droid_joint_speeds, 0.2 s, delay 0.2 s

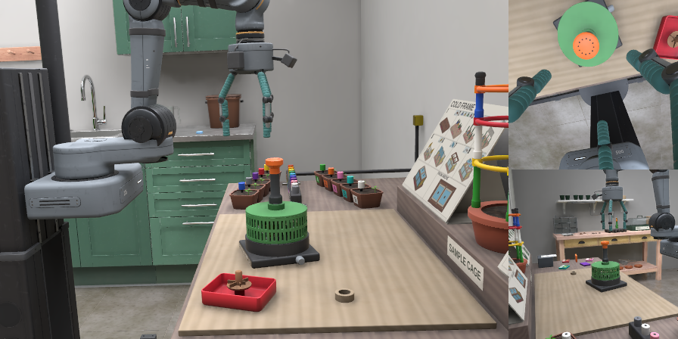R joints -12 21 -3 104 -29 95 113, 464 -11 305, 0 -1 -100, 49 -87 1, 110. Torso joints 744. Base. Camera 514 -1223 439, -4 98 -18, 100 4 -4

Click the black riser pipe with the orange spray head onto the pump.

done
